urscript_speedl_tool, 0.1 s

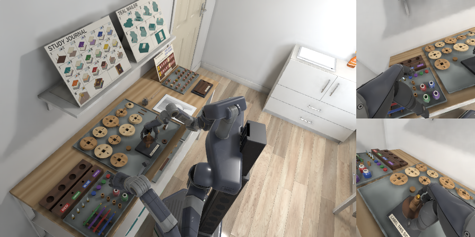R 3 1222 1012, -4 91 -40, -100 -1 7, 42, tips 15 7 124, 15 85 125, 6 45 63, -10 43 56, -22 42 51. L -84 1113 640, 13 94 32, 93 0 -38, 96, tips 15 12 123, 21 -106 124, 4 -106 125, -13 -107 122, -28 -104 102. Base. Camera 1321, 11 70 70, 99 -15 0

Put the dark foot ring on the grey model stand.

speedl(in_tool([-0.039, -0.008, 0.100, 0.00, 0.00, 0.00]), a=5) # right
rq_move(183) # right
set_thumb([0.000, 0.000, 0.000]) # right
set_index([0.000, 0.000, 0.000]) # right
set_middle([0.000, 0.000, 0.000]) # right
set_ring([0.000, 0.000, 0.000]) # right
set_little([0.000, 0.000, 0.000]) # right
speedl(in_tool([0.000, 0.000, 0.000, 0.00, 0.00, 0.00]), a=5) # left
rq_move(0) # left
set_thumb([0.000, 0.000, 0.000]) # left
set_index([0.000, 0.000, 0.000]) # left
set_middle([0.000, 0.000, 0.000]) # left
set_ring([0.000, 0.000, 0.000]) # left
set_little([0.000, 0.000, 0.000]) # left
set_base([0.000, 0.000, 0.00])
